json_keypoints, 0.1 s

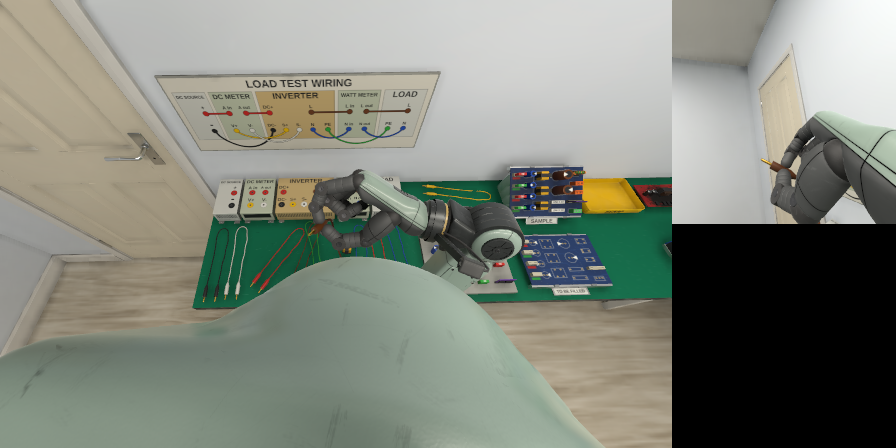R 272 94 525, -45 79 -42, 54 62 58, 0, tips 23 44 129, 25 67 131, 8 55 75, -14 51 67. Base. Head 15 61. Camera 92 15 889, 46 13 -88, 26 -97 0
{"arm": {"points": [326.0, 0.1, 575.4, 266.4, 88.2, 519.0, 277.1, 100.5, 530.6], "thumb": [23.2, 44.4, 128.6], "index": [25.0, 67.2, 130.6], "middle": [8.3, 54.6, 75.2], "ring": [-13.8, 51.5, 67.5]}, "base": [0.0, 0.0, 0.000], "head": [0.263, 1.072]}

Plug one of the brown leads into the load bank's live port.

{"arm": {"points": [320.8, -2.9, 542.2, 266.9, 89.1, 486.1, 278.6, 100.7, 497.5], "thumb": [27.0, 65.4, 116.6], "index": [29.1, 47.1, 115.6], "middle": [8.3, 54.6, 75.3], "ring": [-13.8, 51.5, 67.6]}, "head": [0.265, 1.072]}
